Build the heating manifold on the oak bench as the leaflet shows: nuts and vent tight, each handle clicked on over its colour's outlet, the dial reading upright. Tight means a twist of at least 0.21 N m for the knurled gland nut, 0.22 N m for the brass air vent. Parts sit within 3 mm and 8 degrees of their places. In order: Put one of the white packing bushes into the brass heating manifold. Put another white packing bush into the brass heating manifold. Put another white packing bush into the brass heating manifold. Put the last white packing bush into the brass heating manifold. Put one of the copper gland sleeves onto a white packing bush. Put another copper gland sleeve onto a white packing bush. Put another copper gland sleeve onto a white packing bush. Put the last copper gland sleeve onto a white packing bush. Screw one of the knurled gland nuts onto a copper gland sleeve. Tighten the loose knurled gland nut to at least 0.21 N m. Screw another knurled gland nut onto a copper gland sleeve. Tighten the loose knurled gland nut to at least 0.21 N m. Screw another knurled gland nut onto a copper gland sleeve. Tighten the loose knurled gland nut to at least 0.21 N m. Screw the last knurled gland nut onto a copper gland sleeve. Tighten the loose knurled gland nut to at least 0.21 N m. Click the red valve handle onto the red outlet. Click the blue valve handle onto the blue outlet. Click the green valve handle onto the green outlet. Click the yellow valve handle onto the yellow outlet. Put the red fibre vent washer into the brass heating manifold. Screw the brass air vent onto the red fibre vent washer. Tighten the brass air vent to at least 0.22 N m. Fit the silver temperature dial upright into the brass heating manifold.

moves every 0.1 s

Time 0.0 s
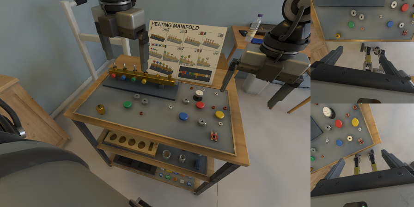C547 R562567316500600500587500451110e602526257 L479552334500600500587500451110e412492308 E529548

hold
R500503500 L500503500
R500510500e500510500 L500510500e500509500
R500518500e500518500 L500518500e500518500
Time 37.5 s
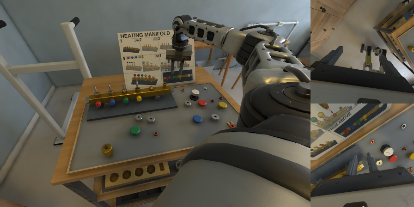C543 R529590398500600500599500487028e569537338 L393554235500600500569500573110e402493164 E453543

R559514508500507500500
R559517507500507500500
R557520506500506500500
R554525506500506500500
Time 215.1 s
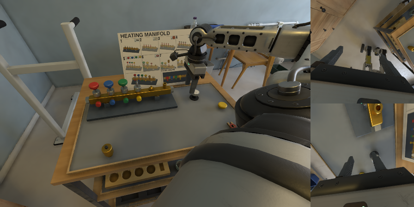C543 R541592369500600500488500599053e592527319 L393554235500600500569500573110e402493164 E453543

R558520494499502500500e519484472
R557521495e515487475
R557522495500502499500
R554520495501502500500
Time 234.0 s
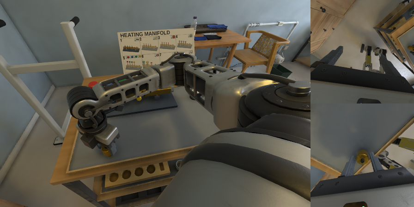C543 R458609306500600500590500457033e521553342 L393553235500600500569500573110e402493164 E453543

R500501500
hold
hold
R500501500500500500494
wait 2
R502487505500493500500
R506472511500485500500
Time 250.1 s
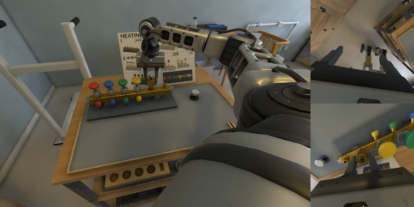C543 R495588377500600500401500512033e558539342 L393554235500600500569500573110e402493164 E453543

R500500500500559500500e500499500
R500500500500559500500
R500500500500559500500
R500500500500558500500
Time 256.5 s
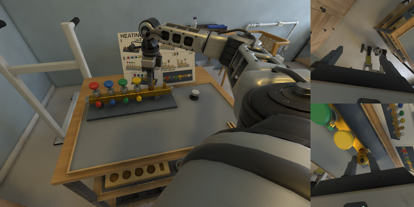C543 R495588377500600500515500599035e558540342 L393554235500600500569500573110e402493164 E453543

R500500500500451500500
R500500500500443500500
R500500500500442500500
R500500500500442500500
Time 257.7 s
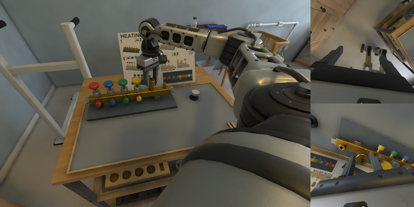C543 R495589377500600500439500421043e558539342 L393554235500600500569500573110e402493164 E453543

R500500501500442500500
R500500501500442500500
R500500500500442500500
R500500499500442500500
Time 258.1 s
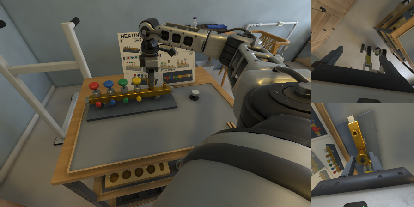C543 R495589377500600500523500403043e558539342 L393554235500600500569500573110e402493164 E453543

R500500500500443500500
R500500500500443500500
R500500500500442500500e499496501
R500500500500442500500
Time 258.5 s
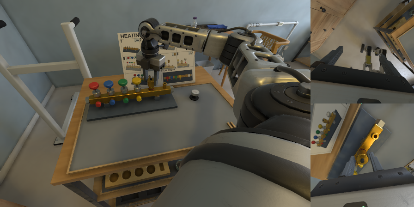C543 R495589377500600500590500456043e558538342 L393554235500600500569500573110e402493164 E453543

R500500500500442500500
R500500500499442500500
R500500500499451500486
R500500500500492500500
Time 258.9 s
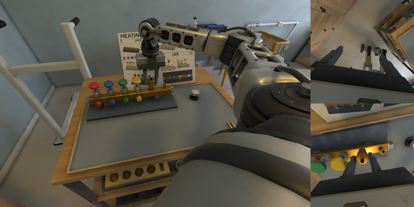C543 R495589377500600499596500527033e558538342 L393554235500600500569500573110e402493164 E453543

R500500500501535500500
R500500500500555500500
R500500500500559500500
R500500500500559500494
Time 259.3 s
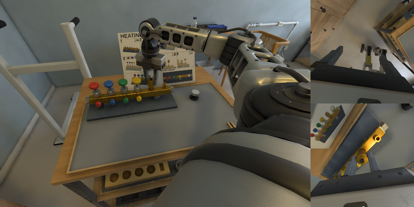C543 R495589377500600500586500449033e558539342 L393554235500600500569500573110e402493164 E453543

R500500500500558500500e501496500
R499500500500558500500
R499500500500559500500
R499500500500559500500
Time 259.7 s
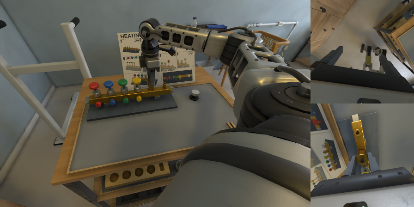C543 R495589377500600500514500401033e558538342 L393554235500600500569500573110e402493164 E453543

R500500500500558500500
R500500500500558500500
R499500500500559500500
R499500500500559500500
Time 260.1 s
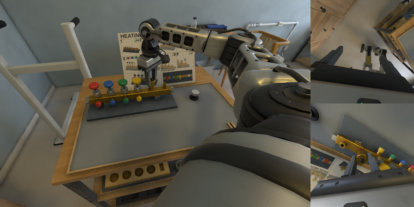C543 R495589377500600500431500427033e558539342 L393554235500600500569500573110e402493164 E453543

R499500500500558500500
R500500501500558500500
R500500501500559500500
R500500501500559500500e498499501
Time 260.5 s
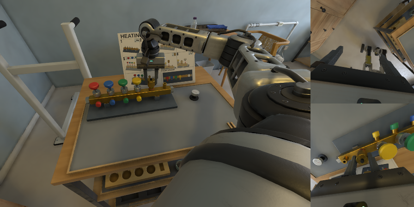C543 R495589377500600500400500508033e558540342 L393554235500600500569500573110e402493164 E453543

R500500501500559500500
R500500500500559500500
R500500500500556500500
R500500500500543500500
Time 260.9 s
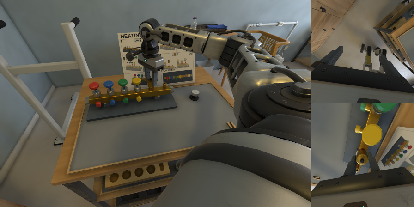C543 R495589377500600500439500579033e558540342 L393554235500600500569500573110e402493164 E453543

R500500501500528500500
R500500501500514500500
R500500500500505500500
hold
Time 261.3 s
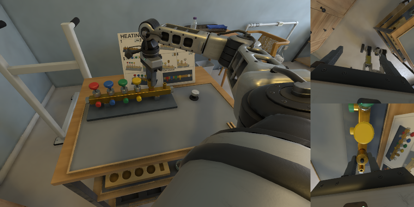C543 R495589377500600500454500589033e558540342 L393554235500600500569500573110e402493164 E453543

hold
R499500500500513500500
R499500500500524500500
R500500501500518500500
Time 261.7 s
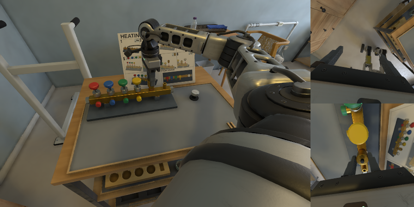C543 R495589377500600500472500596033e558540342 L393554235500600500569500573110e402493164 E453543

hold
hold
R500500500500514500500e501497500
R500500500500524500500
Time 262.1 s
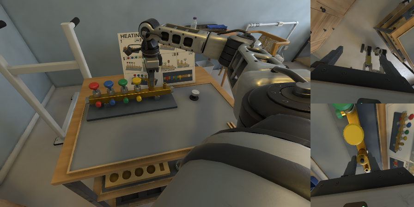C543 R495589377500600500488500599033e558540342 L393554235500600500569500573110e402493164 E453543

R500500501500517500500
hold
R500500500500502500500
hold
hold
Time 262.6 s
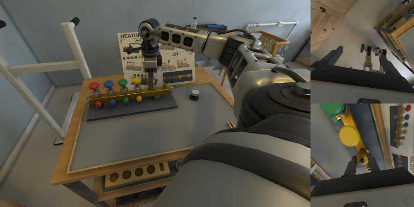C543 R495589377500600500497500600033e558540342 L393554235500600500569500573110e402493164 E453543

R500500501500501500510
hold
hold
hold
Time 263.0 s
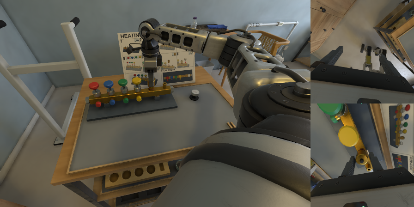C543 R495589377500600500498500600043e558540342 L393554235500600500569500573110e402493164 E453543

hold
hold
R501489500500501500500
R504478500
R514476501500501500500
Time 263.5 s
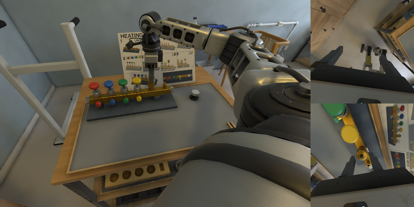C543 R496583377500600500499500600043e558538342 L393554235500600500569500573110e402493164 E453543

R525482503500502500500
R540491505
R552500507500501500500
R556510507500502500500
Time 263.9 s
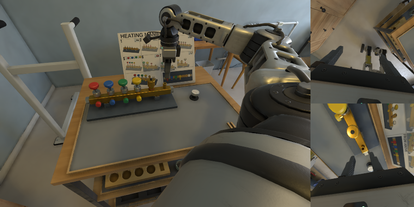C543 R515580380500600500501500600043e570536337 L393554235500600500569500573110e402493164 E453543

R556516506500502500509
R554521506
R552525506499501500500
R549529507500502500500
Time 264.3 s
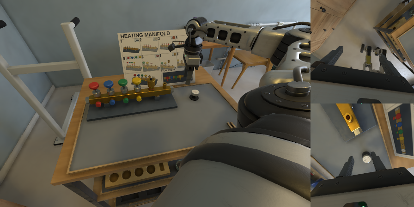C543 R539590382500600500504501600052e584533328 L393554235500600500569500573110e402493164 E453543

R545532506500502500500
R532530503
R517524502500501499500
R506513501
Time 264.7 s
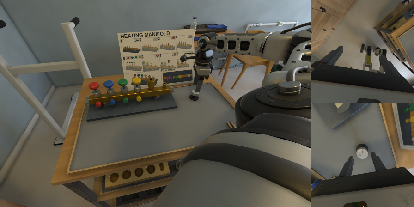C543 R551602384500600499505501600052e588531324 L393554235500600500569500573110e402493164 E453543

hold
hold
hold
R500507499
R500513499
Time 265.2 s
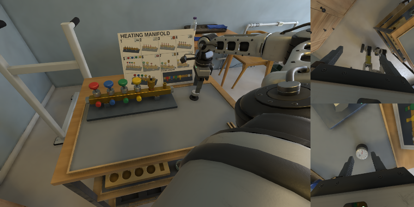C543 R551603384501600500506500600052e588531324 L393554235500600500569500573110e402493164 E453543

R499517499
R499517500
R500511500
R501504500
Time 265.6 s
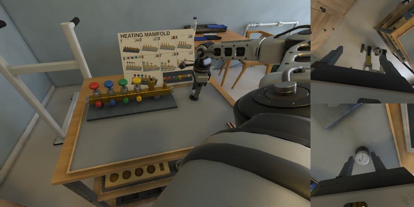C543 R551610383501600499505500600052e587532326 L393554235500600500569500573110e402493164 E453543

R500501500
hold
R500500500500500501483
hold
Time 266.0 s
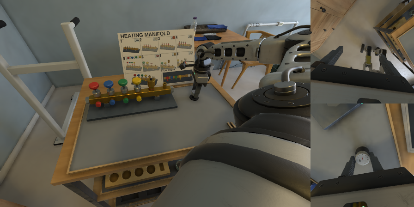C543 R551610383500600499505501600039e587532326 L393554235500600500569500573110e402493164 E453543

hold
hold
R500500500
R500500500500500500494
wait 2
R500487500
R499472500
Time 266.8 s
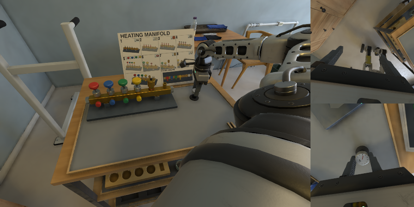C543 R551606383500600500506500600039e587531325 L393554235500600500569500573110e402493163 E453543

R496458500
R490451499
R479453498
R466460497
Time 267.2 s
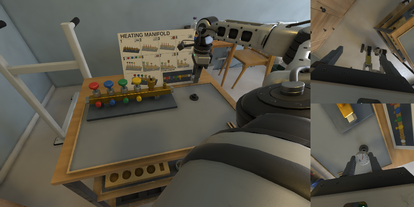C543 R544586383500600500506500600039e588530324 L393554235500600500569500573110e402493164 E453543

R455472497500500499500
R448484496
R445495496
R447502496e469507521
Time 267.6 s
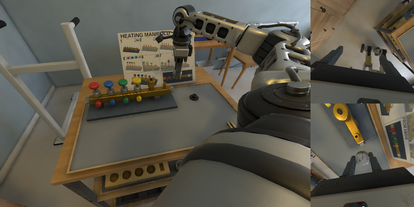C543 R521580381500600500506500600039e577535333 L393554235500600500569500573110e402493164 E453543

R458505497e475504515
R472505498e483503509
R486503498
hold
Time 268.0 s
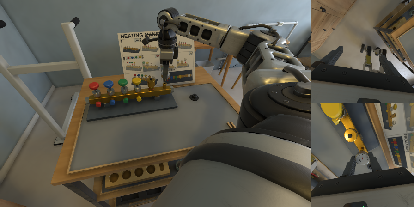C543 R511582380500600500506500600039e568537338 L393554235500600500569500573110e402493164 E453543

R500500500
hold
R500501500
R500504500
R500508500
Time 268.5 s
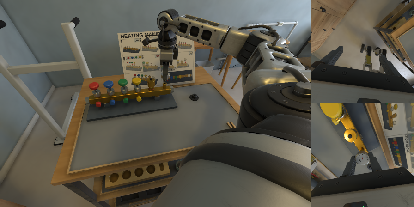C543 R511583380500600500506500600039e568537338 L393554235500600500569500573110e402493164 E453543

R500509500
R500509500
R500510500
R500511500
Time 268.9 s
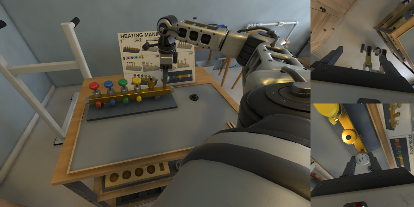C543 R511588380500600500506500600039e569538338 L393554235500600500569500573110e402493164 E453543

R500512500
R500511500
R500507500
R500503500
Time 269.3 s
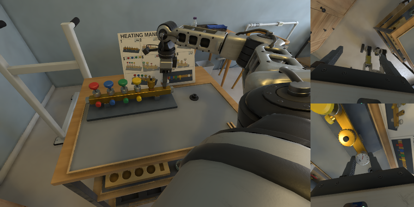C543 R511592380500600500506500600039e569538338 L393554235500600500569500573110e402493164 E453543

hold
hold
hold
R500500500500500500510
hold
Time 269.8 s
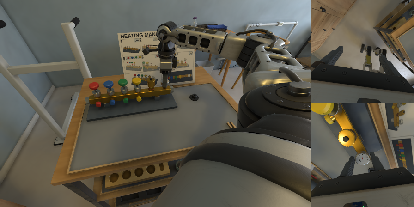C543 R511592380500600500506500600049e569538338 L393554235500600500569500573110e402493164 E453543

hold
hold
R500495500
R500487500
